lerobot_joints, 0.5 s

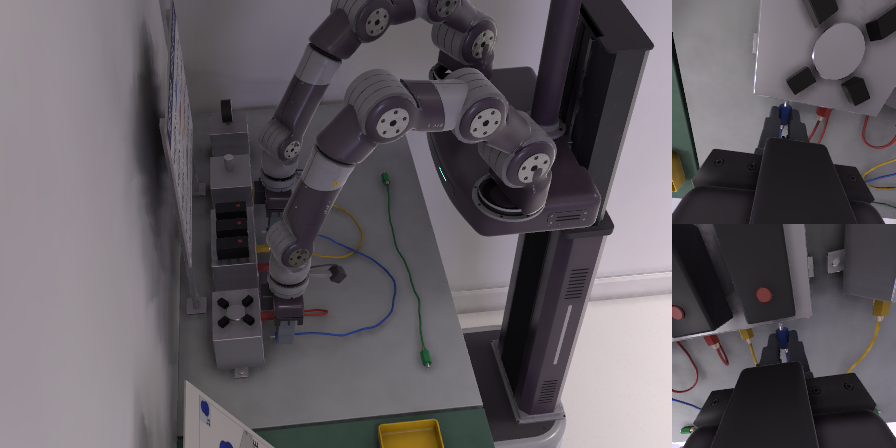R joints -29 40 32 73 -6 31 35, 476 30 49, 9 0 -100, -2 -100 0, 15. L joints 15 41 21 91 3 22 -19, 481 300 48, 9 0 -100, -1 -100 0, 15. Torso joints 769. Base. Camera 508 1292 1254, -9 -72 -69, -99 13 -1
{"right_j1.pos": -29.1, "right_j2.pos": 39.7, "right_j3.pos": 32.0, "right_j4.pos": 72.6, "right_j5.pos": -5.6, "right_j6.pos": 31.1, "right_j7.pos": 34.8, "right_grip.pos": 16, "left_j1.pos": 15.4, "left_j2.pos": 40.6, "left_j3.pos": 21.4, "left_j4.pos": 90.9, "left_j5.pos": 3.1, "left_j6.pos": 22.0, "left_j7.pos": -18.9, "left_grip.pos": 16, "t1.pos": 769.5, "forward.pos": 0.0, "left.pos": 0.0, "turn_left.pos": 0.0}

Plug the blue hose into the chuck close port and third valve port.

{"right_j1.pos": -28.5, "right_j2.pos": 40.5, "right_j3.pos": 31.6, "right_j4.pos": 71.8, "right_j5.pos": -5.4, "right_j6.pos": 31.5, "right_j7.pos": 34.0, "right_grip.pos": 0, "left_j1.pos": 15.8, "left_j2.pos": 41.6, "left_j3.pos": 20.7, "left_j4.pos": 89.6, "left_j5.pos": 4.4, "left_j6.pos": 23.4, "left_j7.pos": -20.9, "left_grip.pos": 0, "t1.pos": 769.5, "forward.pos": -0.2, "left.pos": 0.0, "turn_left.pos": 0.0}
